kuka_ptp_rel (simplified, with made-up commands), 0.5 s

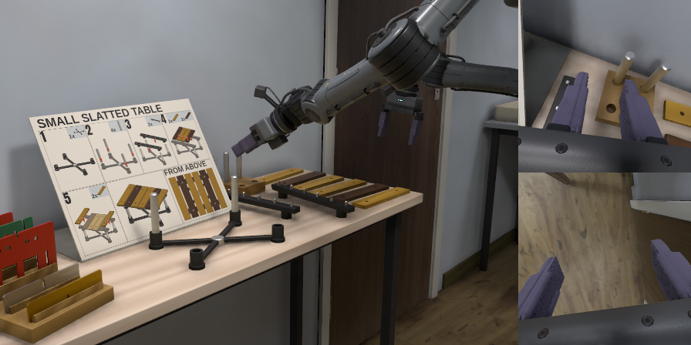R joints -11 -4 -2 112 15 -93 90, 395 -223 111, 14 8 -99, 96 -25 11, 94. L joints 29 37 -61 83 9 -38 -119, 642 234 132, 82 0 -57, 0 -100 0, 36. Torso joints 575. Base. Camera -108 1428 415, 49 -84 -24, -86 -51 0

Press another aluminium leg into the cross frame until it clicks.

L: PTP_REL {A1 5.10, A2 -9.17, A3 -1.45, A4 -16.20, A5 -2.22, A6 8.29, A7 -0.84}
